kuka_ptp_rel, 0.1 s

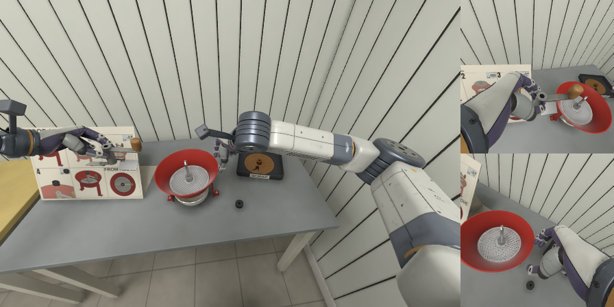R joints 77 34 -72 120 49 -84 83, 520 -26 1014, 2 26 -97, 100 4 4, 50, tips 15 14 125, 24 79 125, 6 79 125, -10 40 66, -21 39 60. L joints 49 78 -37 110 95 -53 44, 541 300 1075, 5 -64 -76, -100 -8 0, 16, tips 15 -30 124, 23 -61 125, 6 -62 124, -10 -43 56, -22 -42 50. Torso joints 677. Base. Camera 133 -11 1395, 74 -9 -67, -13 -99 0

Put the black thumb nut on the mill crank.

R: PTP_REL {A1 -0.58, A2 2.77, A3 -0.36, A4 1.30, A5 1.00, A6 1.81, A7 -4.62}
R: GRIP(49.7)
L: PTP_REL {A1 0.32, A2 -0.88, A3 -0.25, A4 0.50, A5 -1.27, A6 -0.15, A7 1.43}
L: GRIP(1.3)
